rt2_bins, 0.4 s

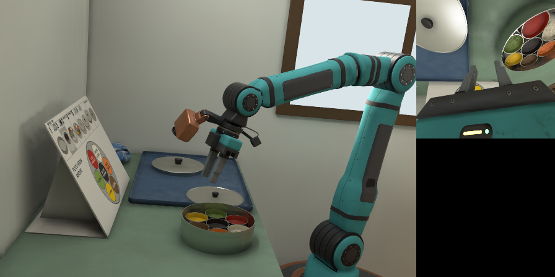R 508 239 116, 29 15 -94, -45 89 1, 40. Camera 515 1439 511, 1 -97 -24, -99 -3 10

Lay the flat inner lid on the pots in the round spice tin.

0 111 60 109 128 127 100 163
